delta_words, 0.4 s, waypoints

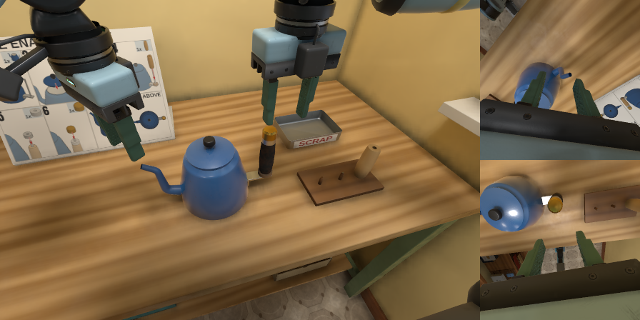R 74 202 313, -1 100 0, 94 1 34, 52. L -174 222 256, 0 100 -1, -78 0 63, 45. Camera 1231, 0 71 71, 100 0 0

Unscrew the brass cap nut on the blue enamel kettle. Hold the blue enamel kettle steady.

R left 12 down 16 away 31 cw 47 L right 4 down 18 away 20 cw 14
